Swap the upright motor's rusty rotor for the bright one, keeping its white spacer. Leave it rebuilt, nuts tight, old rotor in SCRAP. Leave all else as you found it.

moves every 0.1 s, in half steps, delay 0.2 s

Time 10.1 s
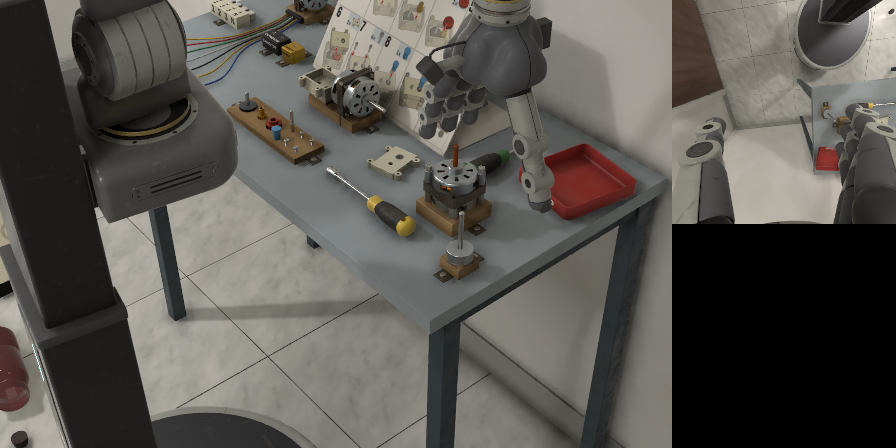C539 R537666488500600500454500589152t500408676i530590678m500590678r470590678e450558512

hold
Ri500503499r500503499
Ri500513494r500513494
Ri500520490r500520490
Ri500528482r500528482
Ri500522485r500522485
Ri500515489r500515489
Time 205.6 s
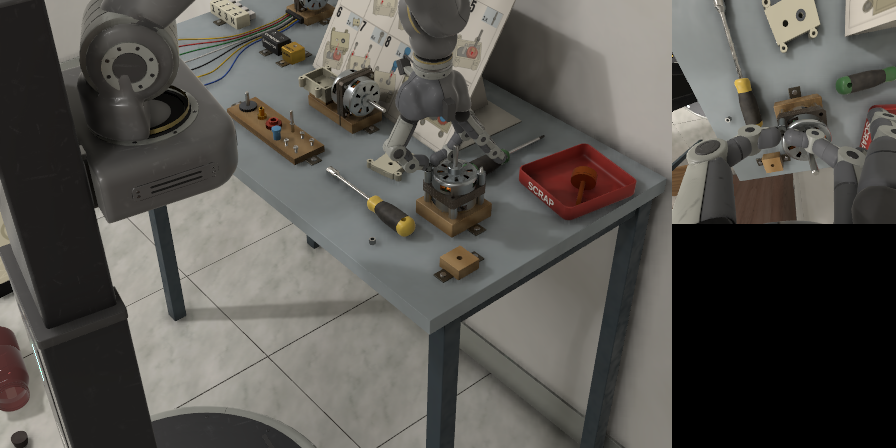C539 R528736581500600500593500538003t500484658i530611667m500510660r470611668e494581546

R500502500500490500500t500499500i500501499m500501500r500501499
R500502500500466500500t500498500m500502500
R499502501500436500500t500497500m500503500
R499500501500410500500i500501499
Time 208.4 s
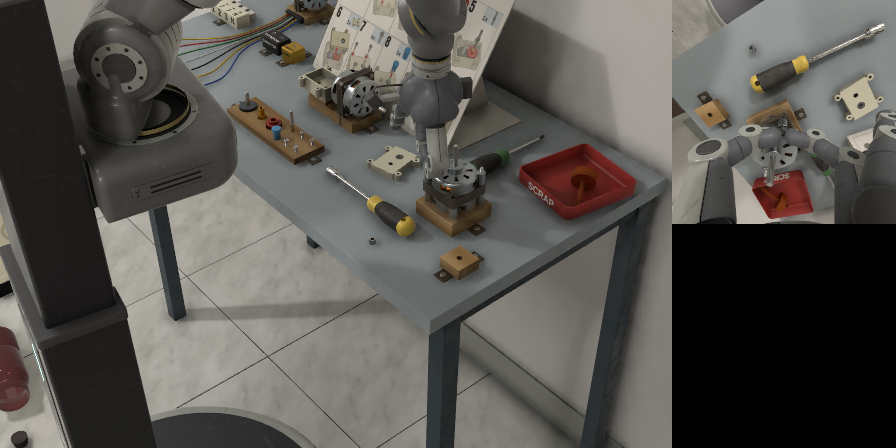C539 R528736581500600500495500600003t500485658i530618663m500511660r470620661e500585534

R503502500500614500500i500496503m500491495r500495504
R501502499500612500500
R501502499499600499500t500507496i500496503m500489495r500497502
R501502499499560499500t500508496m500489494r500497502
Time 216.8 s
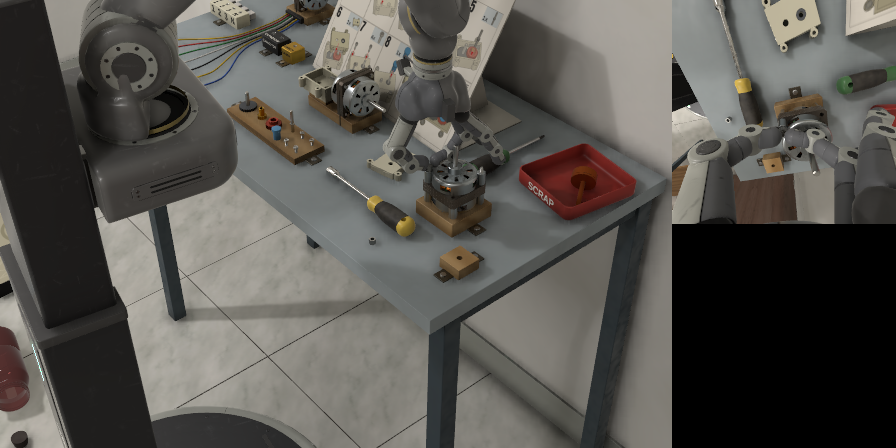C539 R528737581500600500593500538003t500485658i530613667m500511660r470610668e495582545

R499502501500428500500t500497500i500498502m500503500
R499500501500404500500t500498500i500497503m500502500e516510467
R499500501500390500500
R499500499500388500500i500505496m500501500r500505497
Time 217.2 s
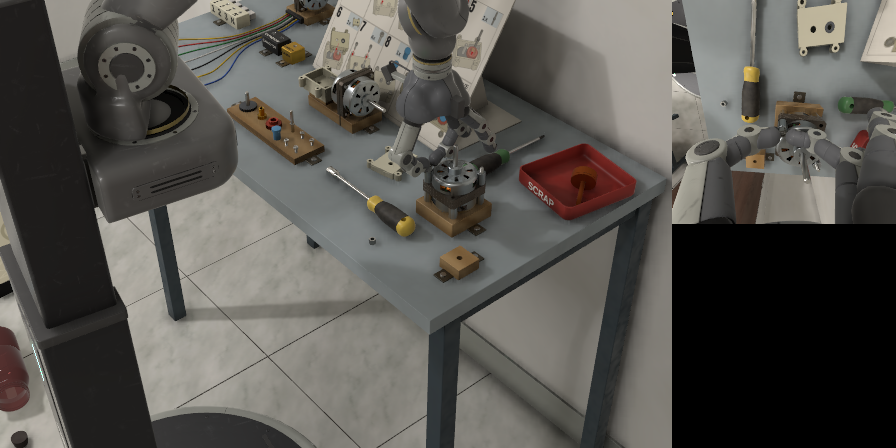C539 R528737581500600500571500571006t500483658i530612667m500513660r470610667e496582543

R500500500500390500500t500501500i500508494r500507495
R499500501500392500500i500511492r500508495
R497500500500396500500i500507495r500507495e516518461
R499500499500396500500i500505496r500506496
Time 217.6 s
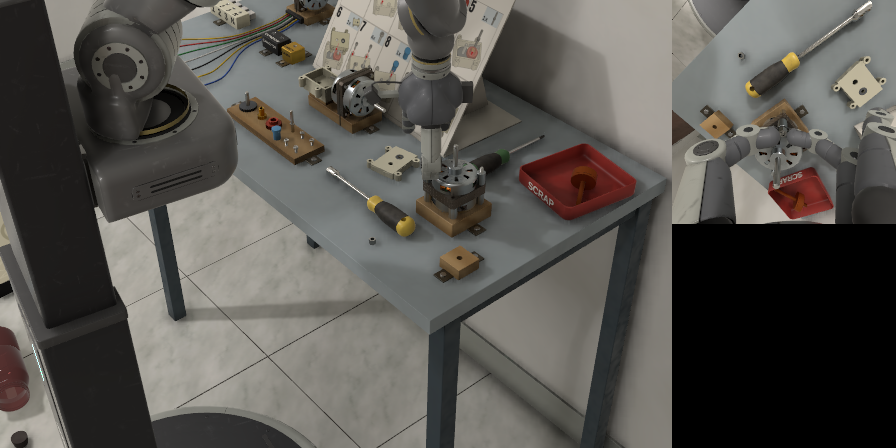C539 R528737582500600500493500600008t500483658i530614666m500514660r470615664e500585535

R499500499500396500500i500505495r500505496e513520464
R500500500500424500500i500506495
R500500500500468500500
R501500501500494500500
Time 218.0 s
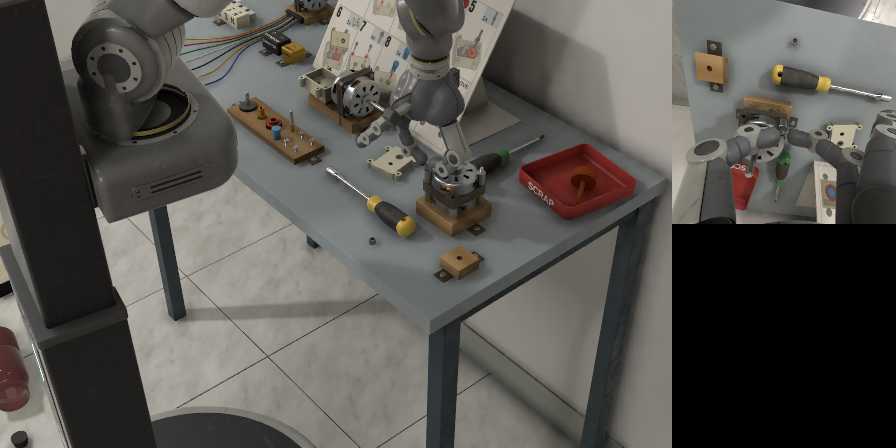C539 R527737581500600500425500567007t500483658i530620661m500514660r470623658e503589527

hold
Rt500501500i500502498r500501499
R499500499500504500500m500495500
R500500500500506500500
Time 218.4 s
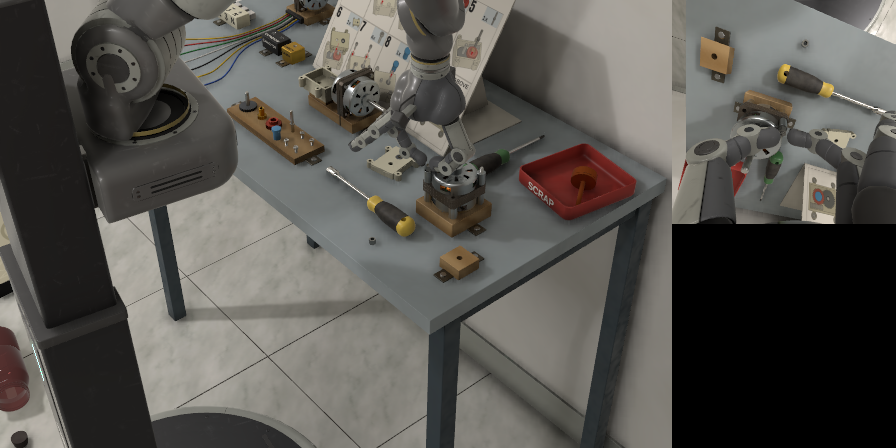C539 R527737582500600500421500561007t500483658i530623659m500514660r470624657e503590526

R500500500500508500500
R500500500500508500500
R500500500500526500500t500503498i500501499m500496497r500497502
R500500500500554500500t500504498m500495497r500495504
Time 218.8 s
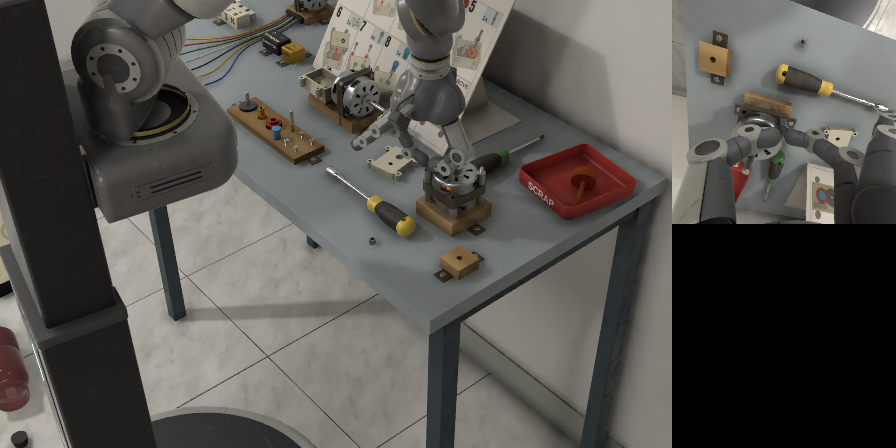C539 R527737581500600500424500564004t500484658i530622660m500511660r470625657e503589526

R500500500500580500500i500499500r500495505e487482536
R501500501500598500500
R501500501500608500500t500504498i500500499m500494497r500495504
R501500499500610500500t500505498i500502498m500493497r500498501
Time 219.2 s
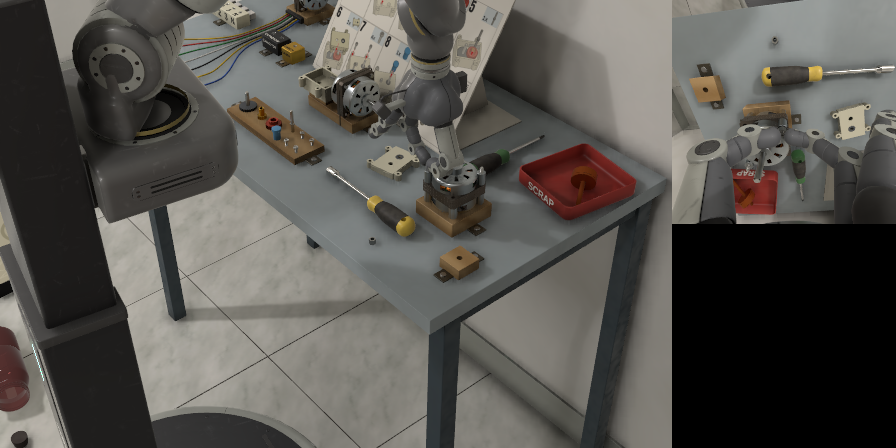C539 R527737582500600500461500592003t500484658i530619662m500510660r470621660e502587530

R501500499500610500500
R501500499500612500500t500506497i500503497m500491495r500503497
R501500499500612500500
R501502499500610500500t500507496i500503497m500489494r500504497
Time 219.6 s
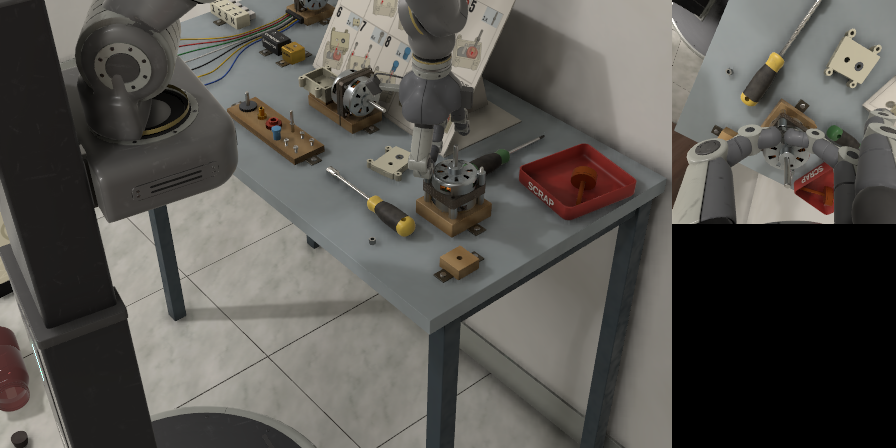C539 R528737582500600500543500590003t500484658i530615665m500511660r470614666e498584538

R501500499499588499500
R500500500499544499500t500508496i500504497m500488493r500504497
R500500500500512500500
Rt500509495i500504497m500486492r500501499
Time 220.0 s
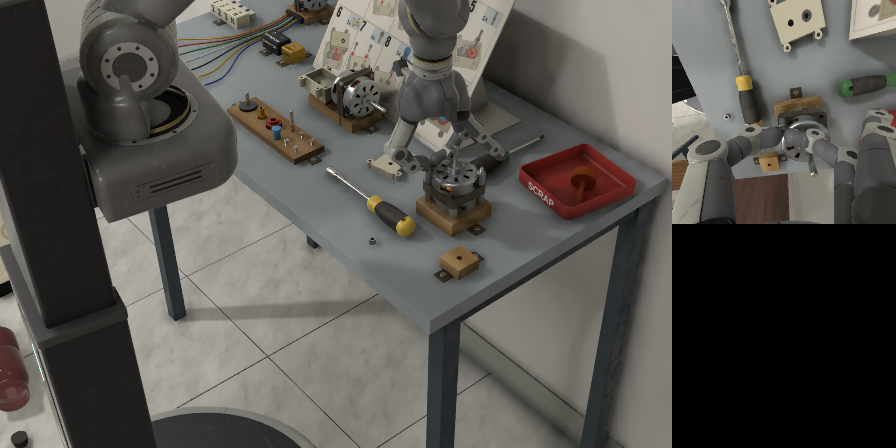C539 R528737581500600500592500539003t500484658i530612667m500510660r470615665e495581546

hold
R500500500500496500500t500505497i500501499m500492495
R500500500500492500500t500501500i500499500m500499500r500502499
R500502500500476500500t500499500m500501500
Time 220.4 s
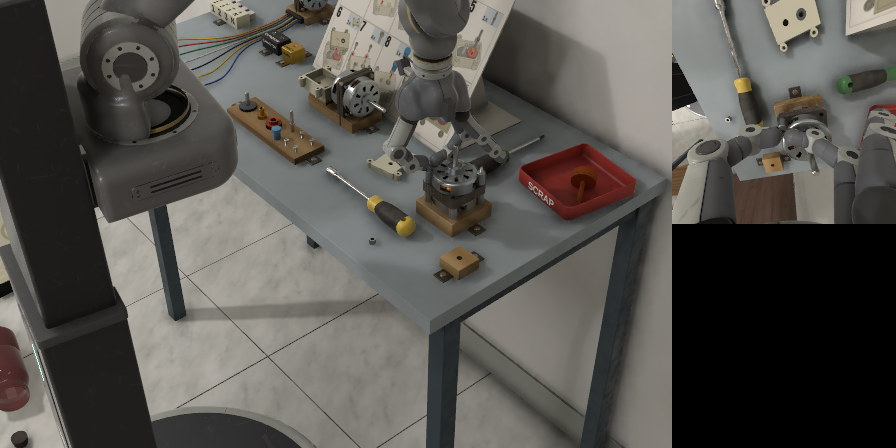C539 R528736581500600500593500538002t500485658i530614666m500510660r470614666e494581547

R499502501500448500500t500497500m500503500
R499502501500420500500i500504497
R500500500500398500500
R500500500500390500500t500500499i500507495m500502500r500504497
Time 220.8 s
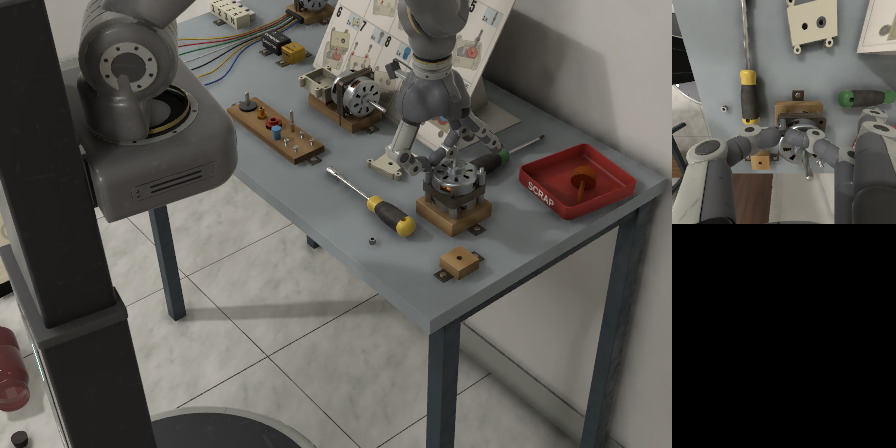C539 R528737582500600500578500563005t500483658i530608670m500512660r470615665e495582545

R497500500500390500500t500501500i500506496r500506495e518514460
R497500500500390500500i500512491r500507494
R499500499500390500500t500501500i500509493r500505495
R497500500500392500500r500505496
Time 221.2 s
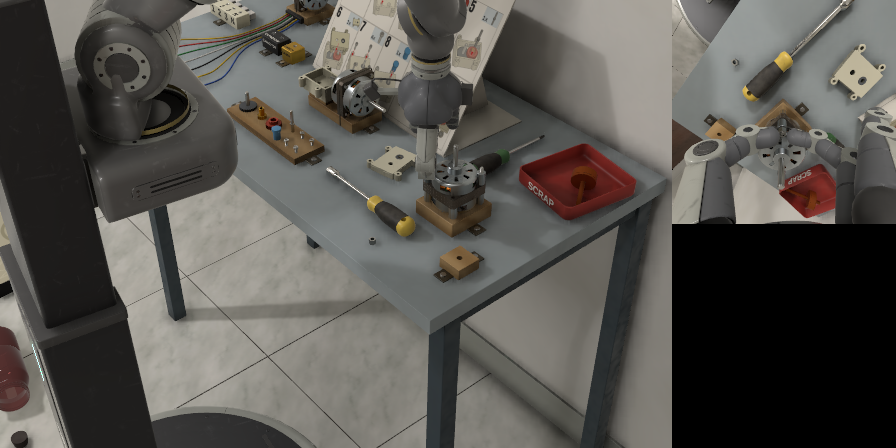C539 R528737582500600500506500600008t500482658i530612668m500514660r470619662e499584537

R500500500500394500500i500505495
R500500500500406500500i500506495
R500500500500444500500r500504496
hold
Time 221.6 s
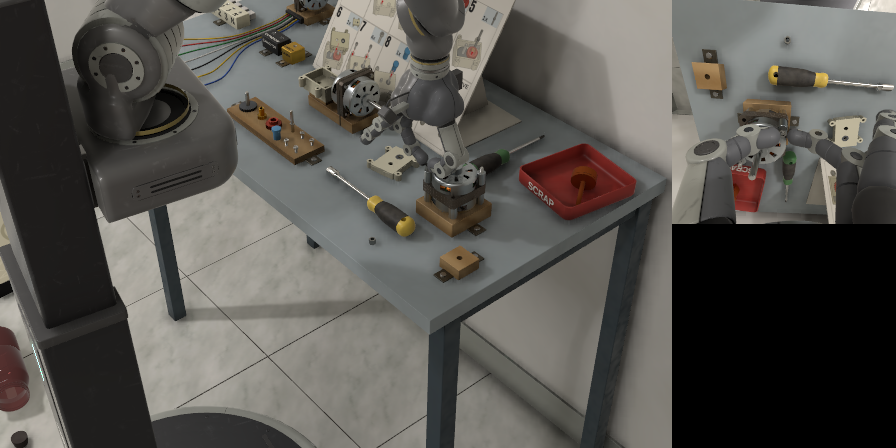C539 R527737581500600500431500573008t500483658i530620661m500514660r470621660e501587530

Rr500503497
Rr500503497
Rt500505500m500495500
R500500500500504500500
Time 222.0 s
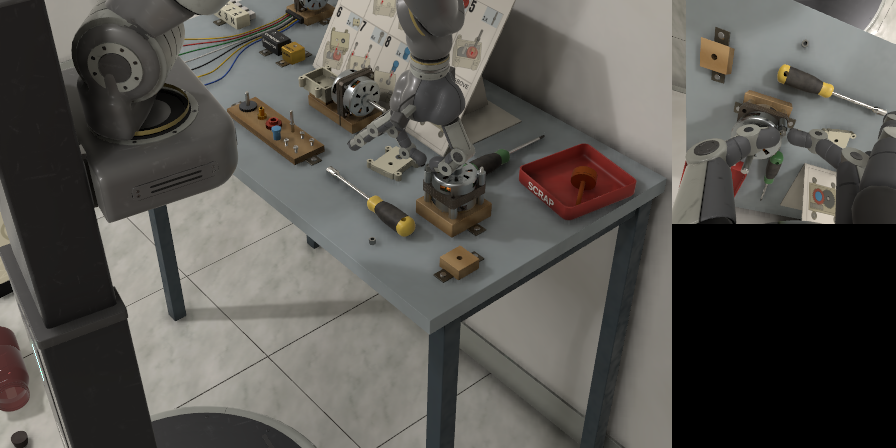C539 R527737581500600500421500561008t500483658i530625657m500514660r470621660e502588528

R500500500500506500500t500505500m500495500
R499500501500508500500t500500499m500499499
R499500501500516500500t500503497i500498501m500495496r500503498
R499502501500540500500i500497503r500501499e500500506
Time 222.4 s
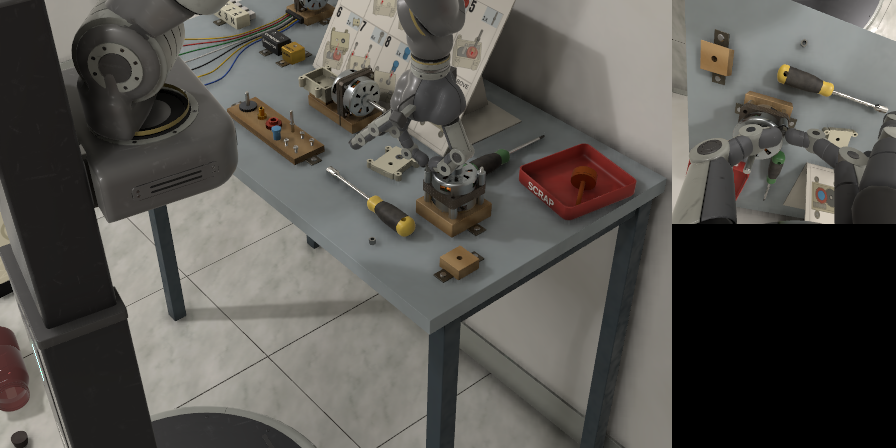C539 R527736581500600500423500563003t500485659i530625657m500512661r470621661e502588529

R499500501500568500500i500496504m500494497
R500500500500588500500t500505498i500494505r500498501
R501500501500600500500i500497502m500493497r500496503
R501500501500606500500t500506497i500498502m500492496r500494504
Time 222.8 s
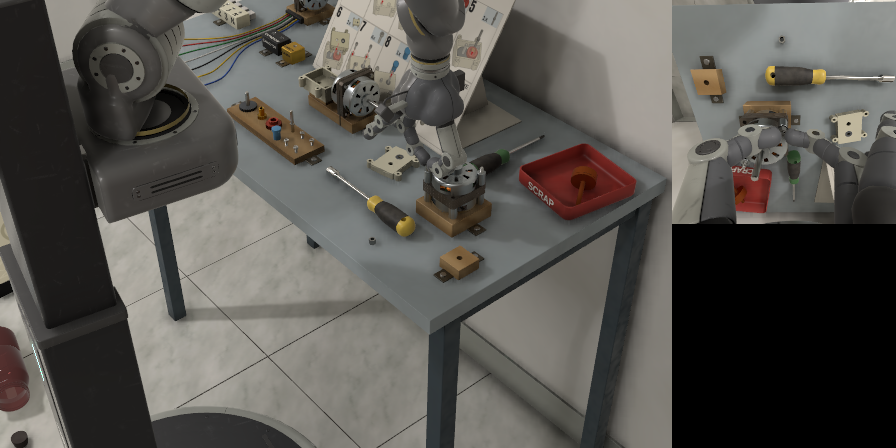C539 R527737581500600500452500588003t500484658i530622660m500511660r470621660e501587530

R501500501500608500500i500496503m500491496r500495504
R500502500500612500500t500507496i500495504m500490495r500495504
R501502499500614500500t500508496i500497502
R501500499500612500500i500497502m500490495r500497502
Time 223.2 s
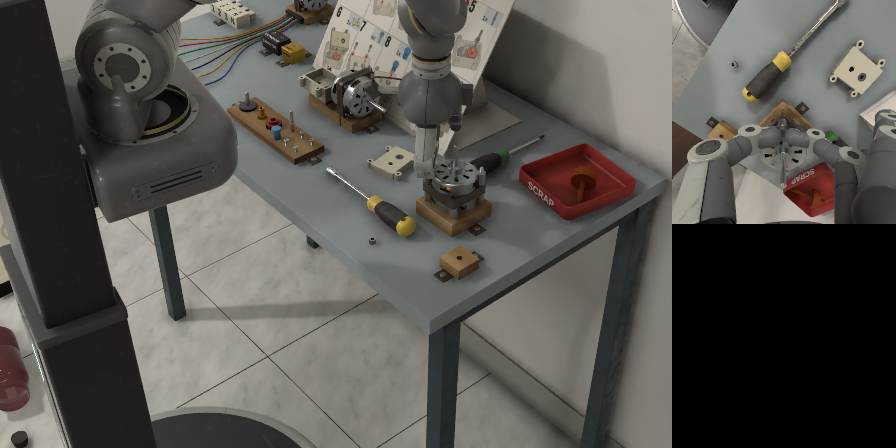C539 R528737582500600500531500595003t500484658i530617663m500511660r470616664e498584538

R503500497500606500500t500508496i500497502m500489494r500497502e486492529
R501500499500572500500
R500502500500528500500t500509494i500496502m500487492r500498502
R500502500
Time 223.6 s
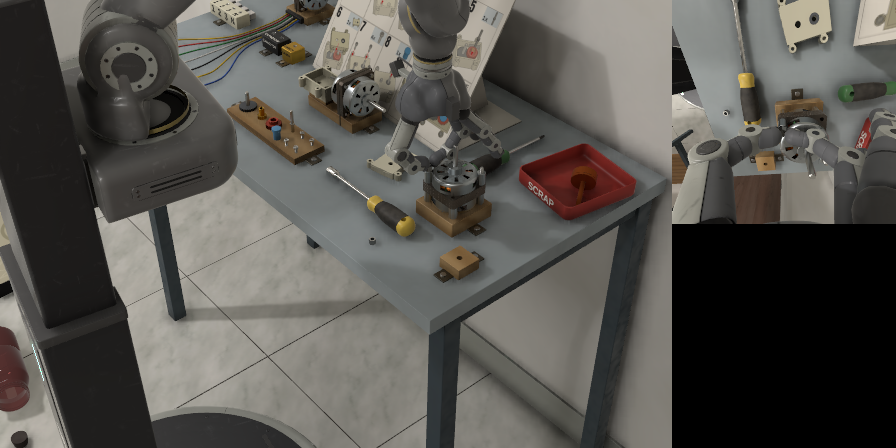C539 R528736581500600500590500543003t500485659i530613666m500511661r470612667e495582545

Rt500510494i500497502m500485491r500497502
Rt500509494m500487492r500499500
Rt500504498i500500501m500494497
Rt500499500i500501499m500501500r500502499
Rt500498500m500502500r500502499
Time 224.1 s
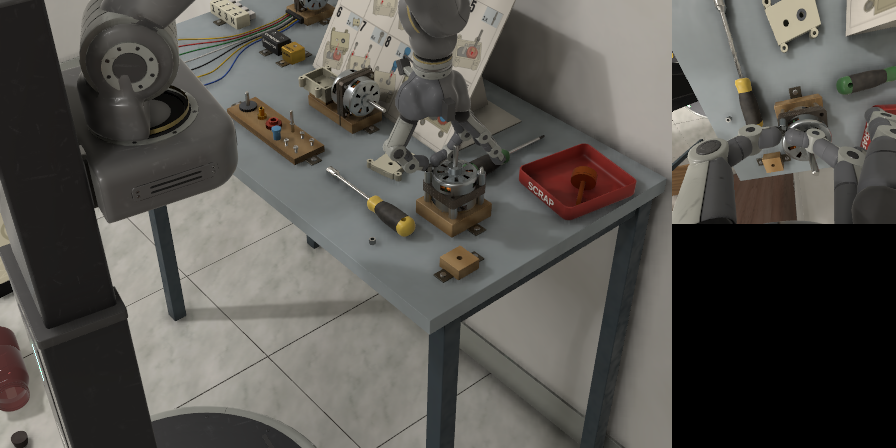C539 R528736581500600500593500538003t500485659i530609668m500511661r470609669e495581546

Rt500496500m500504500
Rt500495500m500505500
Rt500495500i500506496m500506500r500506496
Rt500497499i500510493r500509493
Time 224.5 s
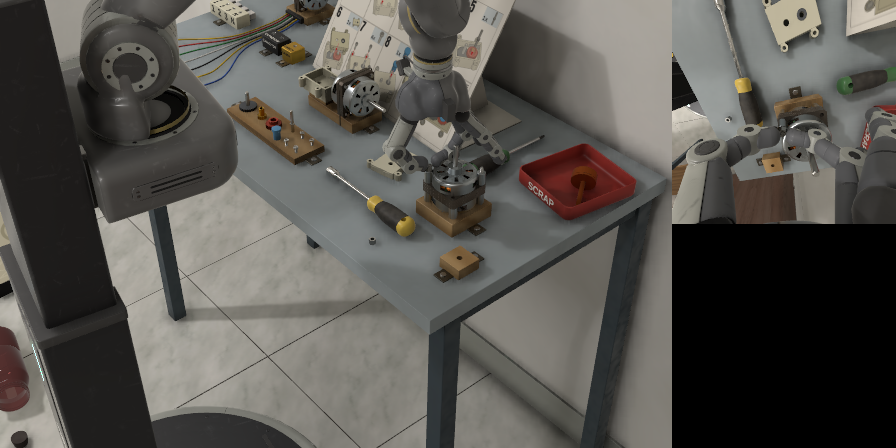C539 R528737581500600500592500538008t500482659i530610668m500513661r470611668e495581546

Ri500510493r500510492
Rt500500499i500509493
Rr500508493
Ri500504497m500500499r500505496
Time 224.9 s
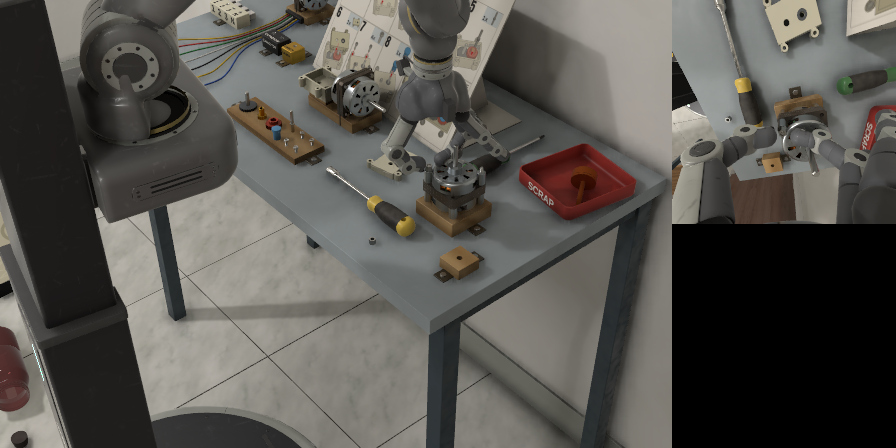C539 R528737581500600500592500538016t500479658i530620661m500518661r470618663e495581546

R500498500r500505496
R500482500i500501499r500503497
R499462499500498500500
R492448494501484499500r500502498
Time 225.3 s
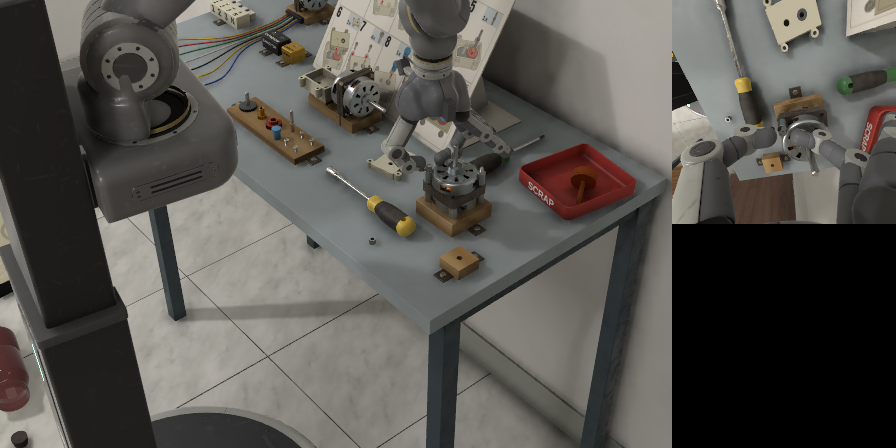C539 R528736581500600500592500538016t500479658i530625657m500518660r470623659e495581546

R485446489501464499500r500504496
R478472482500446500500
R473506479500434500500r500504496
R471526477501430499500r500504496
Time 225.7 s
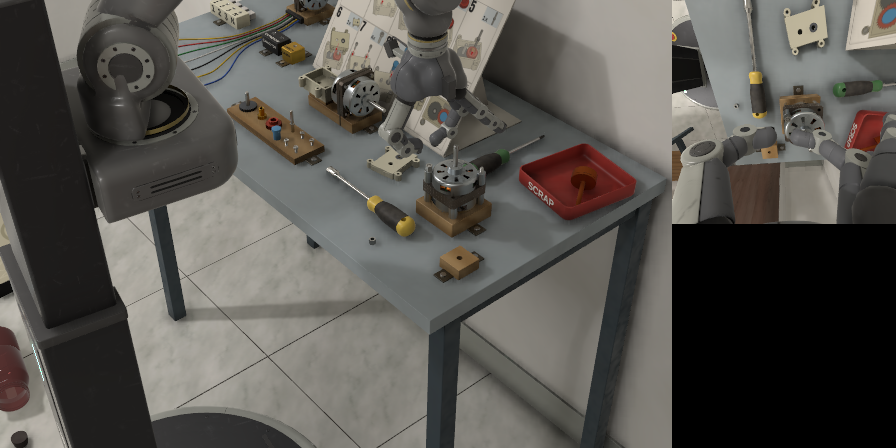C539 R526725580501600501583499555016t500479658i530624657m500518660r470622660e488575541

R471528477501428499500e516510472
R469526477501430499500r500503497
R471528477501430501500
R471528477501430501500
